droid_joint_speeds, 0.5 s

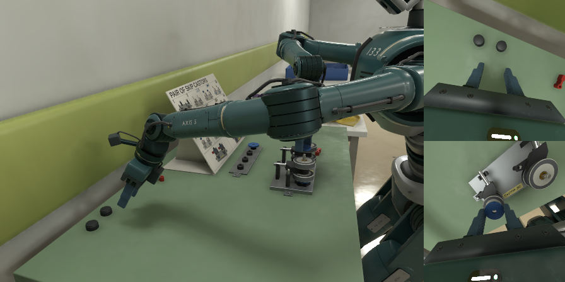R joints 100 -5 -95 106 -82 82 -49, 271 102 979, 1 0 -100, -36 -93 0, 40. L joints 88 48 -103 68 75 -50 37, 657 389 912, 51 8 -86, 15 -99 -1, 45. Torso joints 399. Base. Camera 213 946 1290, 34 -88 -34, -94 -35 -4

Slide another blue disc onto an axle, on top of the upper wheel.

[-0.01, -0.04, -0.01, -0.01, -0.02, -0.01, -0.01, 0.73, -0.20, -0.30, 0.15, -0.91, 0.33, 0.33, -0.65, 0.59, 0.005, 0.000, 0.000, 0.000]
